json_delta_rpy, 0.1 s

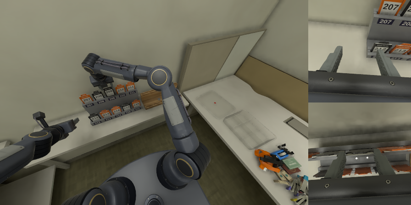R 619 62 226, 36 1 -93, 2 -100 0, 53. L 458 289 189, 77 1 -64, 2 -100 1, 65. Base. Camera 43 -28 684, 58 -24 -78, -39 -92 0

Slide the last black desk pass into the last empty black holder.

{"right": {"position": {"x": 0.1, "y": -0.9, "z": -3.8}, "grip": 0.43}}
